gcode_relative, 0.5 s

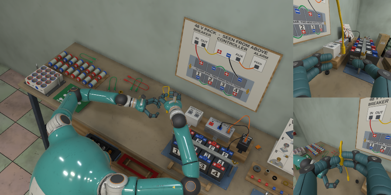R 578 -41 387, 55 80 -23, 82 -57 -1, 3, tips 0 -12 131, 12 7 131, -12 10 132. L 599 21 185, 61 -78 -16, -79 -62 -1, 42, tips 0 30 129, 12 -29 131, -12 -29 130. Base. Camera -347 -782 1603, 49 48 -73, 74 -68 5

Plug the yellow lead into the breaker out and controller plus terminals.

T1 G91 G1 X0.0 Y0.0 Z0.0 A0.0 B0.0 C0.0 S0.0
T2 G91 G1 X24.2 Y-32.7 Z12.2 A-5.6 B2.2 C-0.1 S26.7
T2 M100 (thumb) 0.0 -6.9 0.0
T2 M100 (index) 0.0 9.4 0.0
T2 M100 (middle) 0.0 9.4 0.0
